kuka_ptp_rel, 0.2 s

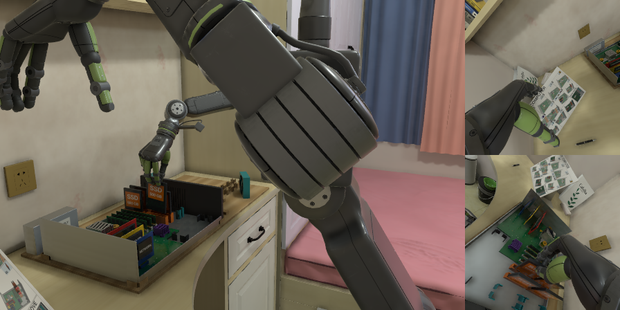R joints 74 56 -87 94 106 -51 -54, 488 -207 154, 10 -2 -100, 19 98 0, 2, tips 15 37 124, 24 53 126, 5 54 125, -10 43 55, -22 42 51. L joints 89 104 -41 120 104 -96 21, 284 429 473, 0 -2 -100, -100 0 0, 96, tips 15 12 123, 21 -106 124, 4 -106 125, -13 -107 122, -28 -104 102. Torso joints 457. Base. Camera -54 852 531, 27 -93 -25, -96 -28 -1

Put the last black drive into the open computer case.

R: PTP_REL {A1 -1.21, A2 0.09, A3 0.13, A4 0.15, A5 -0.15, A6 2.01, A7 0.22}
R: GRIP(0.0)
R: SET_index({index_x -1.2, index_y -1.0, index_z -0.7})
